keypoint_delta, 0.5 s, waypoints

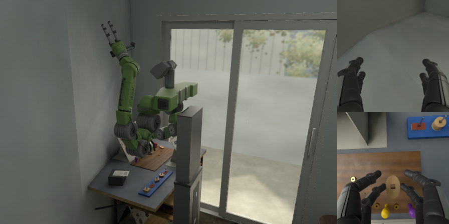R -138 985 2119, 33 93 -15, -45 1 -89, 49, tips 18 -33 146, 18 32 147, -18 24 150, -18 -23 150. L -309 3 1465, -49 -68 54, 5 60 80, 126, tips 18 74 147, 18 -74 147, -18 -74 147, -18 74 147. Base. Camera 1099, 0 28 96, 100 -2 0

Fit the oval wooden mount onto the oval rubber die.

R444493333467500558547498535i500501500m500487497r500513497 L500500500499500500500500499i500500500m500500500r500500500 B500500500
